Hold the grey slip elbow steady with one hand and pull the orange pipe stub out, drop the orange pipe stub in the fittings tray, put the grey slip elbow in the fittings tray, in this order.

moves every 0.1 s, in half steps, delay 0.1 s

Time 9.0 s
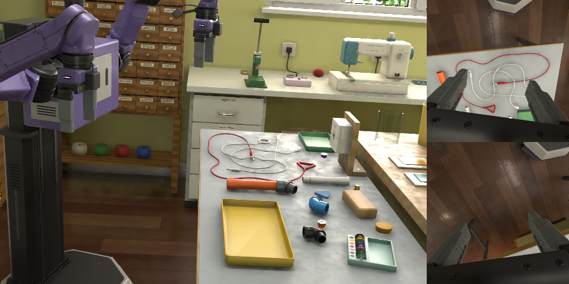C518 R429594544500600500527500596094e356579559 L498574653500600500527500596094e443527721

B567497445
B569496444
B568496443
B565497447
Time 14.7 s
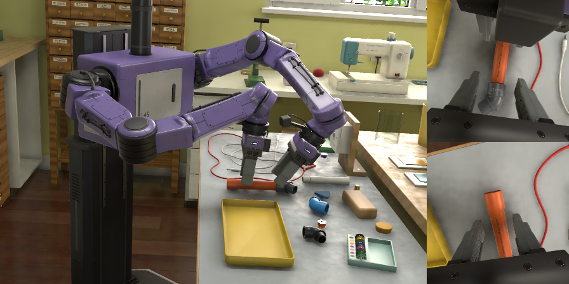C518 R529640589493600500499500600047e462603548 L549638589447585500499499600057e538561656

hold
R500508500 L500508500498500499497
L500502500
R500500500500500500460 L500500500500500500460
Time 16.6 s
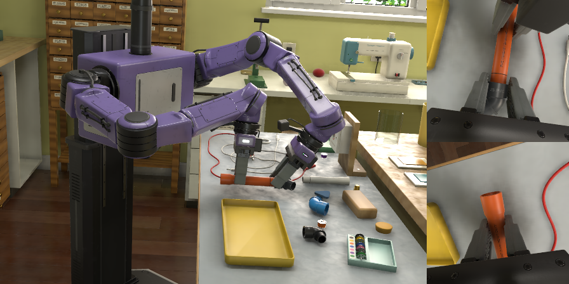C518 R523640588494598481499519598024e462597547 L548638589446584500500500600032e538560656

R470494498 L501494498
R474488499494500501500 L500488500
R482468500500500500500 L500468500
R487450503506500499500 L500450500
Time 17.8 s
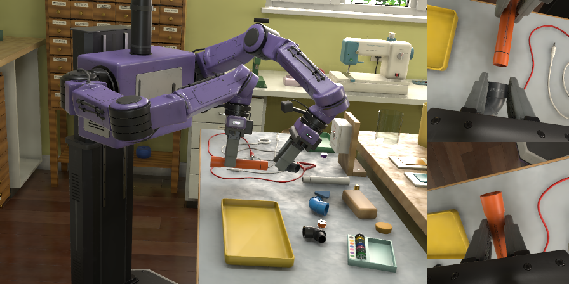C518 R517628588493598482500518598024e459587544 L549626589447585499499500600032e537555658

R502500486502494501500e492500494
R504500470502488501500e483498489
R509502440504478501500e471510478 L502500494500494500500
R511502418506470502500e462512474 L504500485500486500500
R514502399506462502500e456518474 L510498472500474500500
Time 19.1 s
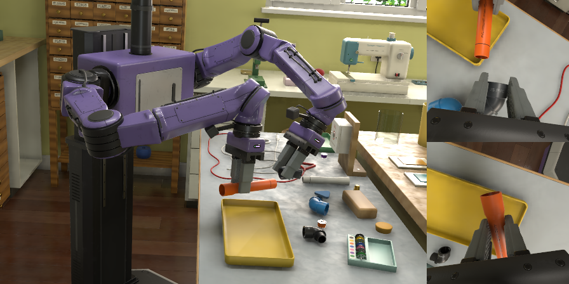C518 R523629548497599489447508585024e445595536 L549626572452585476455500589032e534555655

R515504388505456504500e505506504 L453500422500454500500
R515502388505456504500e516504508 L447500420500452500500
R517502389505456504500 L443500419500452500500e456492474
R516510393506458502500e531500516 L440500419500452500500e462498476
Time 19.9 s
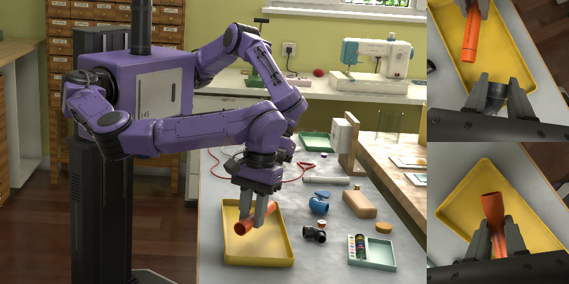C518 R528633512496600495414499550024e452596540 L532626546471585456416500554032e521554646

R503546500
R502528501 L497498497499498502500
L500500500
hold
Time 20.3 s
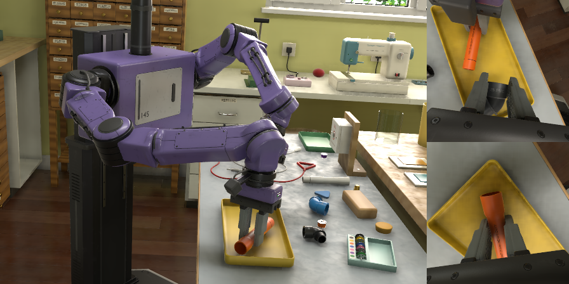C518 R528642510497600494412500548024e451600540 L529626543474585454412500548032e520554645

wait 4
R502498501
hold
hold
hold
R499498502500500500515
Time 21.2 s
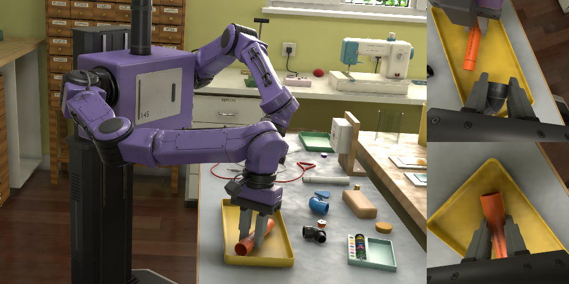C518 R528642510497600494412500548024e451600540 L529626543474585454412500548032e520554645

R499494502 L500498500501498498500
R499480502
R498462499499500502506 L498500499e504502501
R494434492 L493510489e508516496
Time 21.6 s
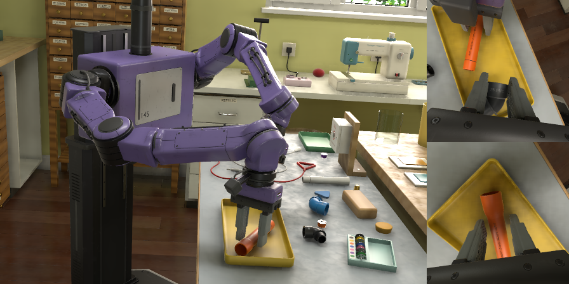C518 R528640510497600494412500548045e451599540 L529626543475585454412500548032e519554645

R488412483500498500518 L490524481e512530489
R478402464 L490548481e516542487
R468406448500500500507 L492566485e519548487
R467422449 L495566493e515540492
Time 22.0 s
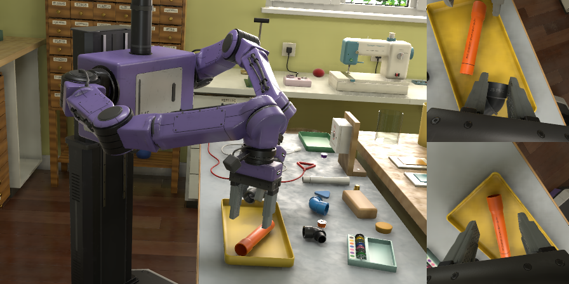C518 R526626506497600494412500547070e452593539 L527631540475585454412500548032e521558644

R474442460 L500552497e508528494
R485466477 L502530501
hold
R497496497
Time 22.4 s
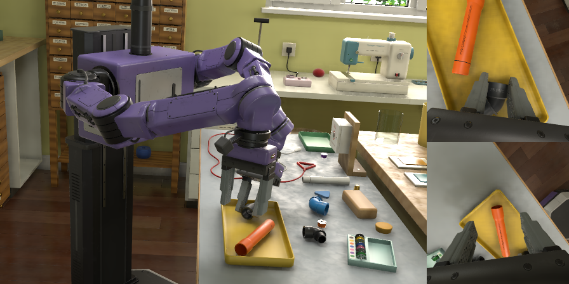C518 R521617500497600494412500548070e452587539 L527640540475585454412500548032e523564642

L500502500
hold
hold
L500500500498502499515
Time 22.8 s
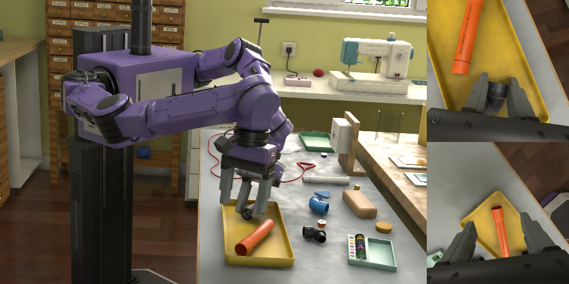C518 R521616499497600494412500548070e452586539 L527640540475585454412500548032e523564642

L498498499
L498486499
L499468502499500502505
L499442504
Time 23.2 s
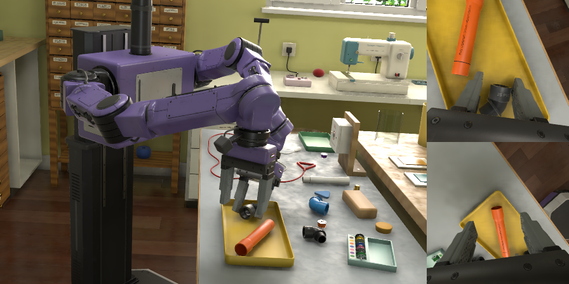C518 R521617499497600494412500548070e452586539 L527639540475585453412501548052e523564642

L497420510500500500513
L493408518
L489406522500502500505
L491422524
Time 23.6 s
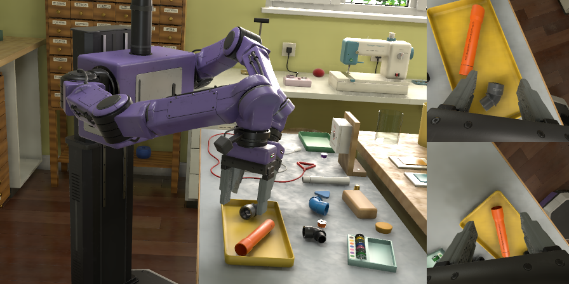C518 R521617499497600494412500548070e452586539 L526626541475585453412501548070e522557645

L493440520
L495466512502500501500
L498484506
hold
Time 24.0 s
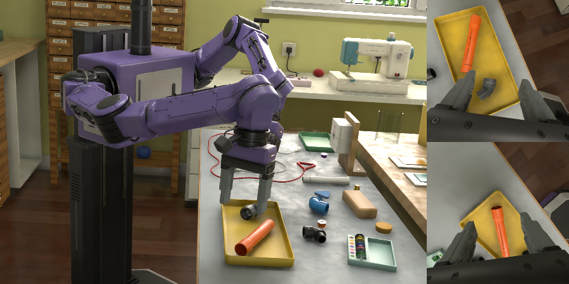C518 R521616500497600494412500548070e452586539 L525617544475585453413501549070e521549649

hold
hold
hold
hold
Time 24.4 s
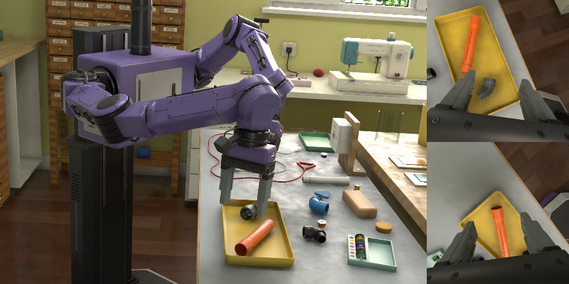C518 R521617500497600494412500548070e452586539 L525616544475585454413500549070e521549649

hold
L502500501
hold
hold
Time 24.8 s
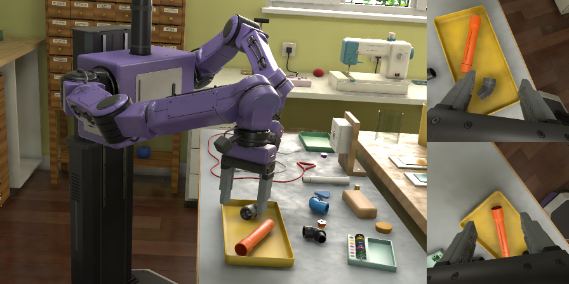C518 R521617500497600494412500548070e452586539 L525616545475585454413500549070e521549649

hold
hold
hold
hold
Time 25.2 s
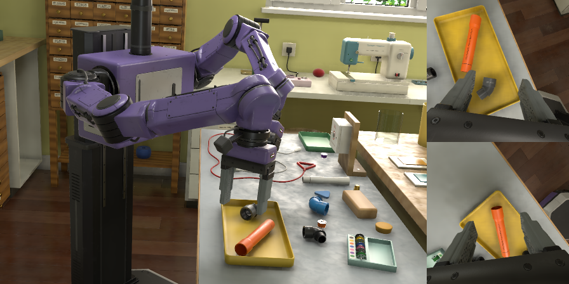C518 R521617500497600494412500548070e452586539 L525616545475585454413500549070e521549650

done
